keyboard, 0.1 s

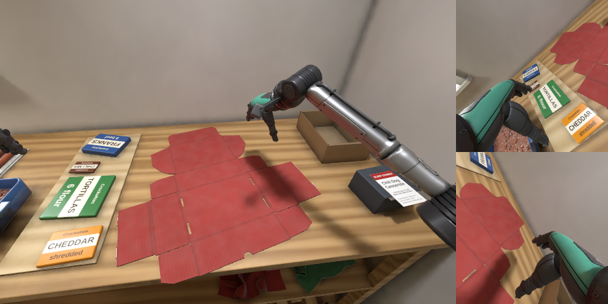R 103 333 530, 13 97 22, -56 -11 82, 96, tips 15 -12 123, 21 106 124, 4 106 125, -13 107 122, -28 104 102. L -442 267 277, 0 100 0, 0 0 -100, 96, tips 15 12 123, 21 -106 124, 4 -106 125, -13 -107 122, -28 -104 102. Base. Head 0 35. Camera 1355, 0 63 78, 100 0 0

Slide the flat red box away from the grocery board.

R> d14 f5 s5 k3 e3
